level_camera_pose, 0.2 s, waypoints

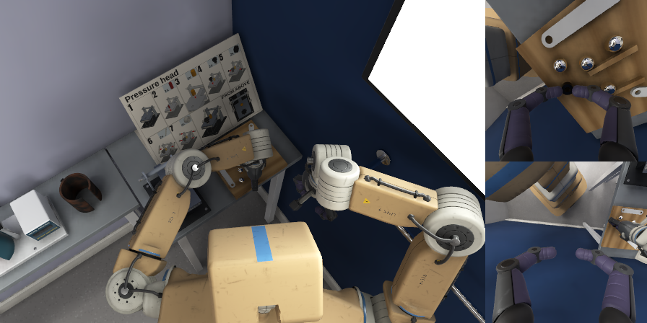R 167 948 313, -1 100 -4, -62 3 78, 27, tips 0 -22 130, 0 22 131. L 33 1239 498, 0 100 0, -9 0 100, 13, tips 0 17 131, 0 -13 132. Base. Camera 2080, 0 91 41, 100 0 0
R542737328499600496438503578027t500500500i500500500 L508810375500600500491500600013t500500500i500500500 B500500500

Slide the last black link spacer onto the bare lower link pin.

Rt500501500 L508810375500600500491500600000t500498498i500505497
